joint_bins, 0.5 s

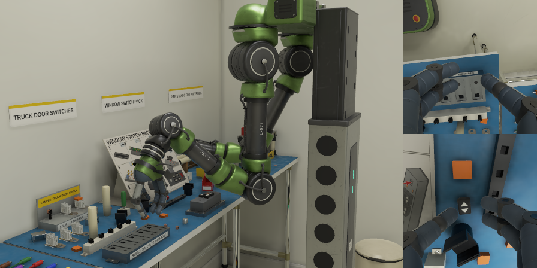R joints -34 20 85 -14 -72 -157, 552 74 36, -7 -2 -100, -98 -20 7, 27, tips 0 -23 145, 12 21 146, -12 22 147. L joints 49 -7 139 -18 -96 -158, 277 495 150, 0 0 -100, 21 98 0, 26, tips 0 22 146, 12 -21 147, -12 -21 146. Torso joints 596. Base. Camera -397 1456 545, 46 -87 -16, -88 -47 -1

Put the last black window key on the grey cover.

128 129 127 129 129 127 55 128 128 128 128 128 128 128 128 128 128 128 128 128 128 128 53 128 128 128 128 128 128 128 128 128 128 128 128 128
